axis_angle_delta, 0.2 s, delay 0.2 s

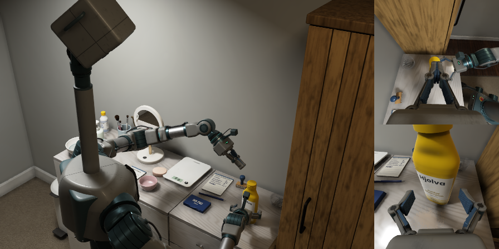R 641 28 77, 70 58 -42, 63 -77 0, 96. L 631 89 278, 38 -72 -57, -89 -46 0, 0. Base. Camera -222 -1071 1272, 40 77 -49, 89 -46 0

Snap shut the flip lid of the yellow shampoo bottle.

right position: -3.9 -3.1 1.5; rotation: 0.91 0.06 0.40 0.2
left position: -0.5 0.8 0.5; rotation: 0.02 0.56 -0.82 0.2; gripper: 0.1
base: 0.0 0.0 0.0
